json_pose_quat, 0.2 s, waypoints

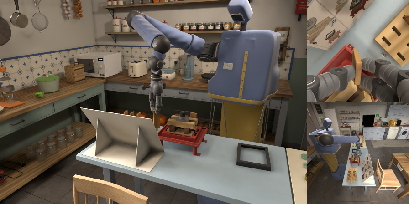R 703 -262 1063, -4 -5 -100, -63 -77 7, 3, tips 0 -14 175, 15 13 177, -15 12 177. Base. Camera 1665 417 1520, -76 -55 -33, -58 81 -3
{"arm": {"position": [0.703, -0.262, 1.063], "rotation": [0.032, 0.941, -0.337, -0.011], "gripper": 0.003, "thumb": [0.000, -0.014, 0.175], "index": [0.015, 0.013, 0.177], "middle": [-0.015, 0.012, 0.177]}, "base": [0.000, 0.000, 0.000]}

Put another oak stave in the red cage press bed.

{"arm": {"position": [0.706, -0.233, 1.072], "rotation": [0.030, 0.879, -0.476, -0.020], "gripper": 0.000, "thumb": [0.000, 0.013, 0.160], "index": [0.015, -0.008, 0.167], "middle": [-0.015, -0.010, 0.166]}}
